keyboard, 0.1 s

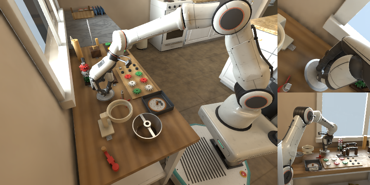R -192 515 541, 0 100 0, -92 0 -39, 0, tips 22 55 176, 34 76 178, 9 75 178, -14 57 86, -30 57 78. Camera 1414, -1 70 72, 100 1 0

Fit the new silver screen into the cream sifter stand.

> d5 r19 s7
